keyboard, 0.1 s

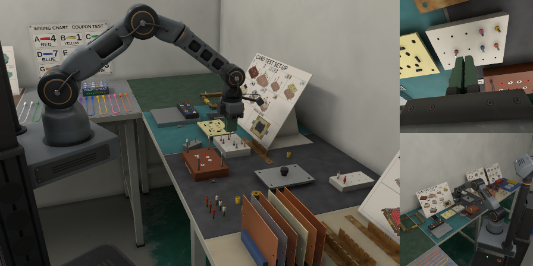R 107 475 1137, 0 100 0, 29 1 -96, 2. Base. Camera 557, 0 40 92, 100 1 0

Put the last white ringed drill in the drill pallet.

> a11 r3 w19 x2
